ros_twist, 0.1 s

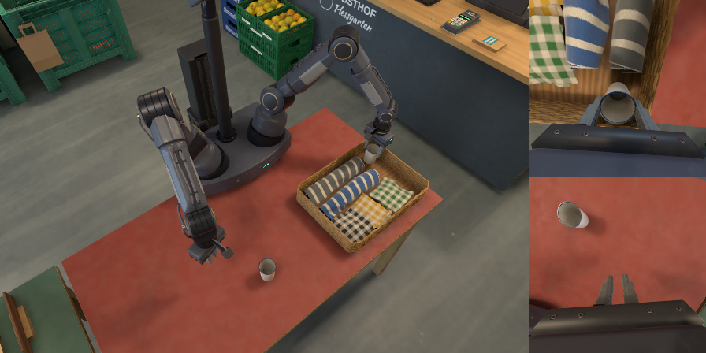R 443 -344 193, 1 0 -100, 34 -94 1, 16. L 384 470 83, 0 0 -100, -100 -4 0, 56. Base. Camera 907 -464 1216, -48 34 -80, 59 81 -1

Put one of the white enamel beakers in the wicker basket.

right_twist: {linear: {x: 0.000, y: 0.000, z: 0.000}, angular: {x: 0.00, y: 0.00, z: 0.00}}
right_gripper: {position: 0.016}
left_twist: {linear: {x: 0.008, y: 0.003, z: -0.011}, angular: {x: 0.00, y: 0.00, z: 0.00}}
left_gripper: {position: 0.053}
cmd_vel: {linear: {x: 0.000, y: 0.000}, angular: {z: 0.00}}
